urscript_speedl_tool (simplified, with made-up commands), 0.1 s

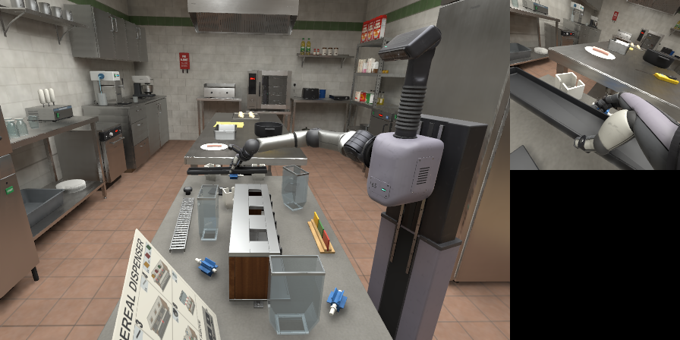R -111 472 1358, -51 86 -2, -3 0 100, 52, tips 13 8 105, 19 73 105, 5 73 105, -9 36 47. Base. Camera 563, 1 33 94, 100 -2 0

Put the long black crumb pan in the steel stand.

speedl(in_tool([0.006, 0.003, 0.014, 0.00, 0.00, 0.00]), a=5)
rq_move(139)
set_thumb([0.000, 0.000, 0.000])
set_index([0.000, 0.000, 0.000])
set_middle([0.000, 0.000, 0.000])
set_ring([0.000, 0.000, 0.000])
set_base([-0.027, 0.027, 0.00])
